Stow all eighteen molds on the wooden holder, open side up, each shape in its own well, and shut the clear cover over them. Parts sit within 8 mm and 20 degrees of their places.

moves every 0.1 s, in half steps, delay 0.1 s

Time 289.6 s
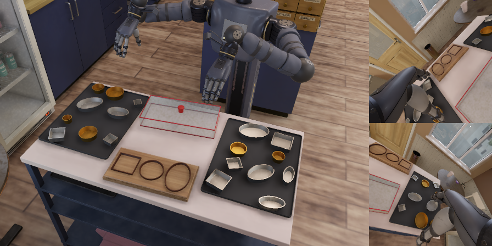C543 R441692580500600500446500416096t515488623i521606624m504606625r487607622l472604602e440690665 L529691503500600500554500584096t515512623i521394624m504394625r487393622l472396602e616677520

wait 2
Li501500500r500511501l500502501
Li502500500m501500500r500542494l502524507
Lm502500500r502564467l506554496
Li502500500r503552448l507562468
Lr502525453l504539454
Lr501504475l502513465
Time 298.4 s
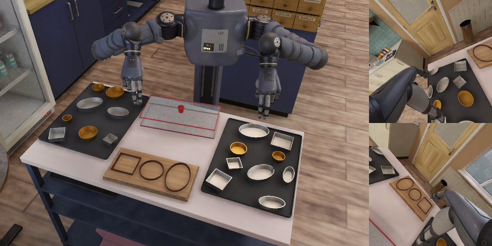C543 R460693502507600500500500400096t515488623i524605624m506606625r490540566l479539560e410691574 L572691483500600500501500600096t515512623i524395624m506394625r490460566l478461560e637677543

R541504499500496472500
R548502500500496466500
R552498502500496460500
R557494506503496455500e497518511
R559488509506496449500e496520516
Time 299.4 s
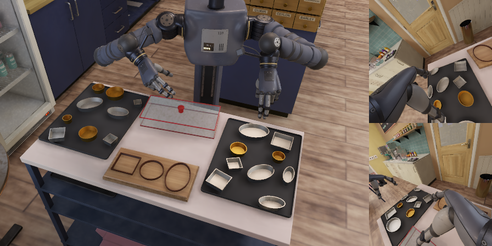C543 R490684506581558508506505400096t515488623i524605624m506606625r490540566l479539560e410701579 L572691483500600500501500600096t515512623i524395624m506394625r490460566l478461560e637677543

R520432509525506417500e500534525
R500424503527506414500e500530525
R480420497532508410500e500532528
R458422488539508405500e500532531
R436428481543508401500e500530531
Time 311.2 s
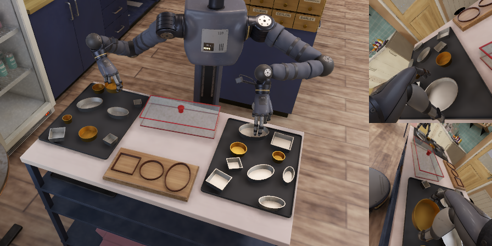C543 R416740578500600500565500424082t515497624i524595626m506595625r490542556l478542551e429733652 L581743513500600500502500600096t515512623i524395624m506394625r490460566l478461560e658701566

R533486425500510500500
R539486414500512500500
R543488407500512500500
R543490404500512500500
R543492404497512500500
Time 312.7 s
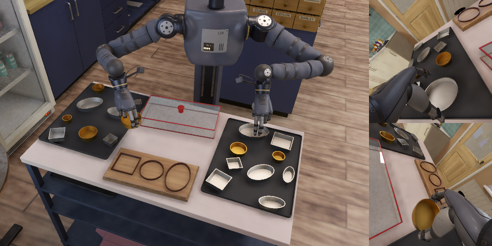C543 R447736509500600501540501408082t515497624i524595626m506595625r490542556l478542551e407714599 L581743513500600500502500600096t515512623i524395624m506394625r490460566l478461560e658701566

R546504404497510500500
R546504404499512501500
R546506404500512500500t499512502i500493501r500501500
R544508403499512499500
R543512407497512500500
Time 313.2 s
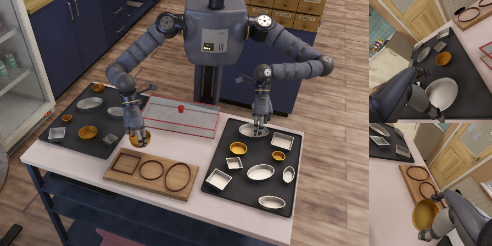C543 R459737483500600501531501405082t515497624i524595626m506595625r490542556l478542551e423720572 L581743513500600500502500600096t515512623i524395624m506394625r490460566l478461560e658701566

R540512413499510501500
R536512422499510501500
R530512437499508501500
R523514452497506500500t501513501
R516512468499504499500
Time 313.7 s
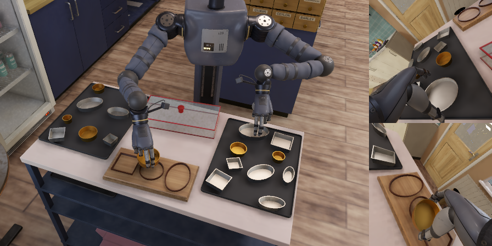C543 R469740460500600501522501402083t514497625i524595626m506595625r490543556l478542551e440718555 L581743513500600500502500600096t515512623i524395624m506394625r490460566l478461560e658701566

R509508480
hold
R501500499499502501500
hold
Rt502512501m499494500
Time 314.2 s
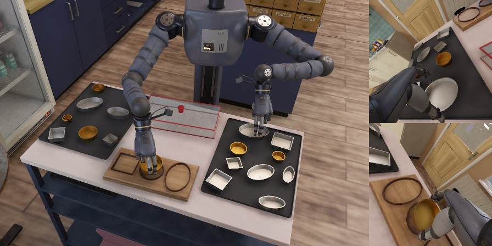C543 R471742455500600500519500402082t514497624i524595626m506595625r490543556l478542551e444718552 L581743513500600500502500600096t515512623i524395624m506394625r490460566l478461560e658701566

R500504500 L500506500
R500512500 L500522500
R500518500 L500532500
R500520500 L501536501
R499518501 L500530500
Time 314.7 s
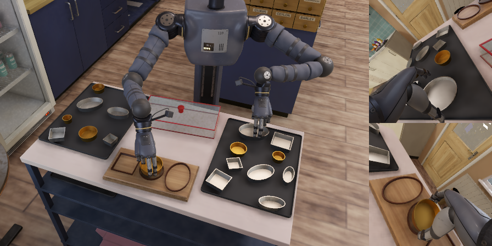C543 R471745455500600500519500402082t516497624i524595626m505595625r490543556l478542551e444719552 L581747513500600500502500600096t515512623i524395624m506394625r490460566l478461560e658703566

R499512501 L500522500
R500508500t500507501i500496500m500497500 L499514501t500495501i500508501m500505500
Rt500501500i500499500m500499500
R501502501t500499500i500501500m500501500 L500502500i500507501m500505500
Rt500497500i500503500m500503500 Lt500493500i500505500m500505500
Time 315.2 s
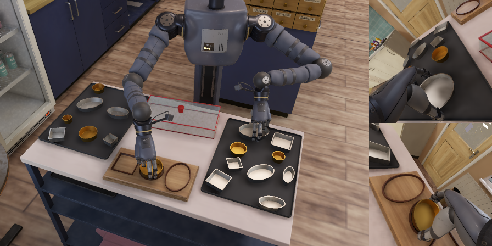C543 R471748455500600500519500402083t516497624i524595625m506595625r490543556l478542551e444720553 L581752513500600500502500600094t515508624i524401625m506397625r490460566l478461560e658705567

Rt500497500m500504500 Li500505500m500505500
Rt500495500i500503501m500507500r500499502l500499501 Lt500496500m500505500
Ri500503501r500500504l500499502 Lt500500501i500499500m500505500
Ri500504500r500499504l501498505 Lm500505500
R500494500m501501500r500498507l501499503 Lm501500500
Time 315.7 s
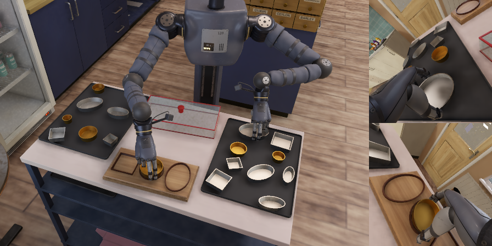C543 R471748455500600500519500402096t516490624i524601626m506602626r490542558l478541552e444720553 L581752513500600500502500600086t515505624i524404625m506404625r490460566l478461560e658705567

R500480500l501498505 Lt500492501i500504500m500501500
R500466500t499500500r500499505l501499504 L501492501t500487501i499507501m500503500r500499498l501499498
R500456500r500500502 L501476501t500484501i499508501m500506500r500500497
R499460501r500500501l500500502 L500456500t500486501m500507500r500500497l501499497
R499478501 L500438500t501488501r500500497
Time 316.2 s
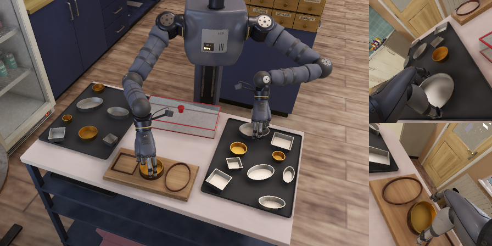C543 R471742455500600500519500402096t515490624i524603625m506603626r490540566l479539558e444718552 L581750513500600500502500600083t515503624i524404625m506404625r490460564l479461558e658704567

L500432500r500500497l501500498e501466487
L500434500i500508501r500500497l500500498
L500450500
L500474500r500500497l500500498
L500492500
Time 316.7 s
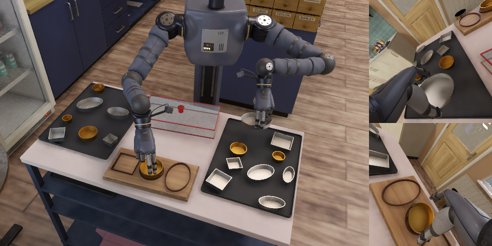C543 R471739455500600500519500402096t515490624i524603625m506603626r490540566l478539559e444716551 L581734513500600500502500600083t515503624i524405625m506405625r490460560l479460555e658697564

Lt500487501r500499497l500499498
hold
B500500498
Lr500499499l500499498 B500500490
B500500476
L497500500 B500500462
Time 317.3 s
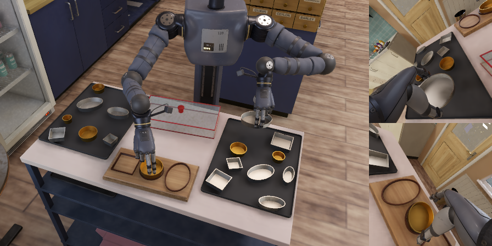C543 R470739456500600500518500402096t515490624i524603625m507603626r490540566l478539559e443717552 L580733513500600500503500600083t515503624i524405625m506405625r490459557l478459552e657697563

R493500501 Lr499498499 B500500450
L494498500501502499500 B500500441
B500500433
L499498501500500500500 B500500428
B500500425
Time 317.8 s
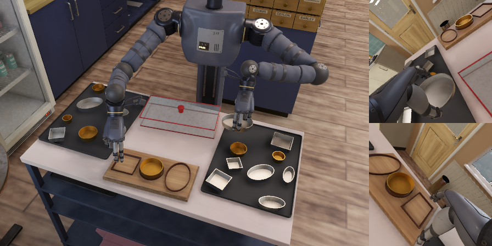C543 R437739473500600500499500400096t515490624i524603625m507603626r490540566l478539559e429716572 L556733507500600500523500597083t515503624i524405625m506405625r490457556l478458551e641697541

B500500425
R500500503 B500500426
B500500430
B500500437
R501498499 B500500446
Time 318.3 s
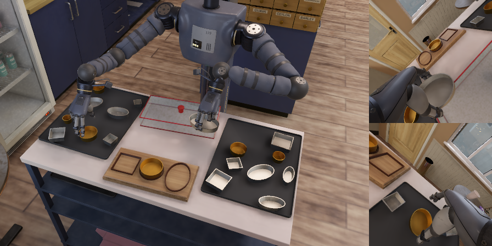C543 R397739507500600500471500404096t515490624i524603625m507603626r490540566l478539559e417717604 L521733507500600500549500587083t515503624i524405625m506405625r490457556l478458551e612697516

B500500456
B500500468
B500500481
R503498497 L504500499
R504498496
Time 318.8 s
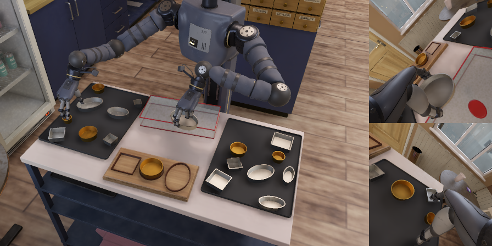C543 R380739529500600500457500410096t515490624i524603625m507603626r490540566l478539559e414717622 L502733511500600500561500579083t515503624i524405625m506405625r490457556l478458551e594697506

hold
hold
hold
R503498511500492500500t500503501i500499500m500499500 L497496483500510500500
R507498521500482500500t500504501 L497494460500522500500
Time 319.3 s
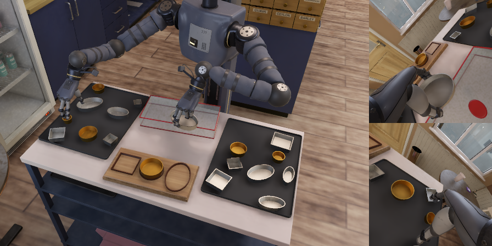C543 R380739529500600500457500410096t515490624i524603625m507603626r490540566l478539559e414716622 L502734511500600500561500579083t515503624i524405625m506405625r490457556l478458551e595697506

R513498533500472500500t500508502i499498501m500497500r500500499l501500499 L496494439500532500500
R515500541500466500500t500501500i500499500m499500500r500500501l501500500 L495494424500540500500
R514504548500462500500t500504501i500497501m500498500r500500499 L493496411500548500500
R514504551499458499500t500499499i500498500m500498500r500500501l500500501 L492500404500552503500
R515506552500456497500t500502500i499500500r500501500 L492502401500552503500
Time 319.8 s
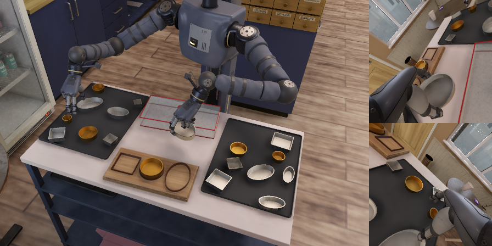C543 R383739538499600500482500402090t515495625i524600626m506601626r490540566l479539559e412718631 L501733494501600501583499556083t515503624i524405625m506405625r490457556l478458551e601694508

R517506551501456499500t500505501i500498500m500497500r500501498l500500498 L493504402499552501500
R517506548500458500500t500499500i500501500m500499500r500501500l501500500 L493506402497554500500
R514508545500462500500t500497499i500500499r500500501l500500501 L493508402497554500500
R510508538501468499500m500501500l500500501 L492510407499550501500
R510508530501476499500 L495512415499546501500
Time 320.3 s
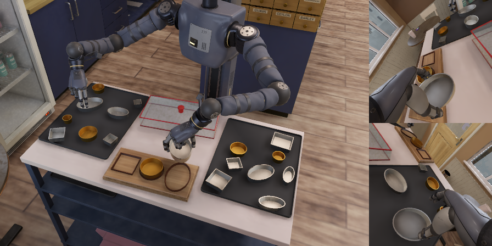C543 R388741551499600500522500402087t515497625i524599626m506598626r490541566l479539559e410719641 L499734467501600500600499510083t515503624i524405625m506405625r490457556l478458551e591695505

R507506521501482499500 L496510428497538500500
R506504514500488500500 L497510443497532500500
R503502509500494500500 L497508458499524499500
L499506473499514499500
L501504487499506499500
